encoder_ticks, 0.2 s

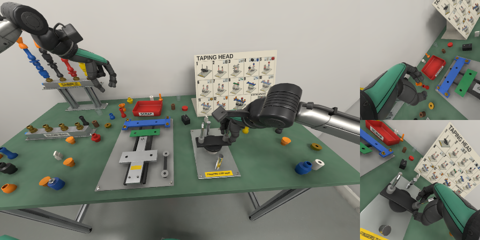R joints 86 49 -74 126 54 -81 60, 476 -77 79, 0 0 -100, 97 25 0, 29, tips 15 25 124, 24 69 126, 6 69 125, -10 40 65, -21 39 58. L joints 99 79 -64 101 86 -79 12, 525 382 216, -2 1 -100, -99 17 2, 30, tips 15 -25 124, 24 -69 126, 6 -69 125, -10 -40 66, -22 -39 59. Torso joints 203. Base. Head 12 31. Camera 165 19 405, 74 18 -65, 20 -98 -4
3027,2606,1211,3481,2664,1123,2733,29,15,25,124,24,69,126,6,69,125,-10,40,65,-21,39,58,3174,2947,1320,3200,3031,1144,2188,30,15,-25,124,24,-69,126,6,-69,125,-10,-40,66,-22,-39,59,203,0,0,2048,2183,2400

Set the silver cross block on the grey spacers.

3062,2594,1246,3473,2715,1085,2720,30,15,25,124,23,70,126,6,69,125,-10,40,66,-21,39,59,3174,2947,1320,3200,3031,1145,2188,30,15,-25,124,23,-70,126,6,-70,125,-10,-40,66,-22,-39,59,203,0,0,2048,2183,2400
